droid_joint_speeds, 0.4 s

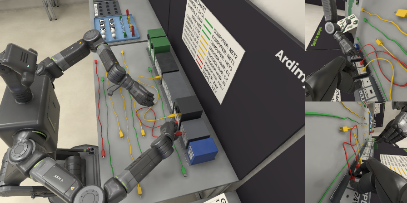R joints 104 48 -100 81 128 -37 -101, 656 -190 938, 70 11 -70, -16 99 -1, 6, tips 20 34 124, 16 64 126, 7 45 63, -10 43 56, -22 42 51. L joints 112 27 -95 105 58 -50 0, 570 -15 1010, 70 13 -70, -18 98 0, 10, tips 15 -29 124, 15 -65 125, 6 -43 74, -10 -41 66, -22 -39 60. Torso joints 212. Base. Camera 429 -624 1777, 15 61 -78, 97 -24 0

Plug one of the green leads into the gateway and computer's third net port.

[0.81, 0.07, -0.95, 0.65, -1.10, 0.70, 1.86, 0.90, -0.008, -0.011, 0.000, 0.000, 0.002, -0.003, 0.000, -0.003, 0.017, 0.001, -0.003, 0.014, 0.001, -0.003, 0.011, 0.01, -0.04, -0.02, 0.05, -0.26, -0.43, 0.54, 0.89, 0.000, 0.000, 0.000, 0.000, 0.000, 0.000, 0.000, 0.000, 0.000, 0.000, 0.000, 0.000, 0.000, 0.000, 0.000, 0.004, 0.000, 0.000, 0.000]
